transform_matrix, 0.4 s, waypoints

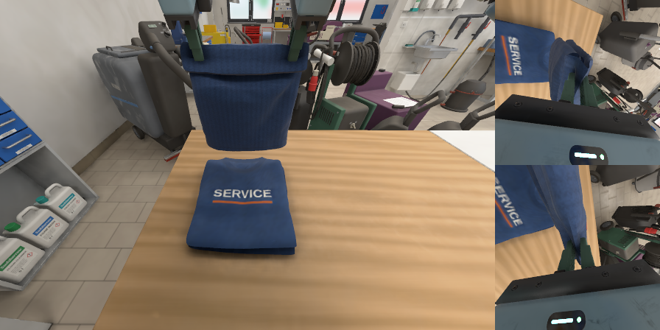R 654 -100 378, 46 1 -89, 89 0 46, 12. L 654 107 378, 45 0 -89, 89 0 45, 12. Base. Head 0 42. Camera 218 1 435, 74 0 -67, 0 -100 0
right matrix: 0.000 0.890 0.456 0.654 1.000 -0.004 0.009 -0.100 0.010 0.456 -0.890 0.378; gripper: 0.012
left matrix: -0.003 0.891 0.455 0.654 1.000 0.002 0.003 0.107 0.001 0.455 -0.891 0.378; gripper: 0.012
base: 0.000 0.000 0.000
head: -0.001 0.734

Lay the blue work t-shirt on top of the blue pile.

right matrix: -0.002 0.888 0.460 0.653 1.000 -0.002 0.008 -0.100 0.008 0.460 -0.888 0.378; gripper: 0.005
left matrix: -0.005 0.889 0.458 0.653 1.000 0.004 0.004 0.107 0.002 0.458 -0.889 0.379; gripper: 0.007
base: 0.003 0.023 0.001
